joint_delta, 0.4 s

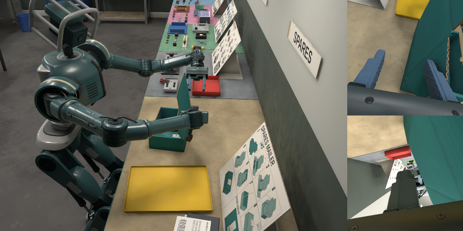R joints 90 36 -97 70 -27 59 -80, 569 -67 190, -2 88 -47, -100 -2 1, 0. L joints 58 32 -28 62 -76 94 -69, 575 185 188, 1 -88 -47, -100 -1 0, 59. Torso joints 349. Base. Camera 575 -1247 944, -7 84 -54, 100 8 0

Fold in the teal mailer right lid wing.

L469487491585492452560484 B500500500
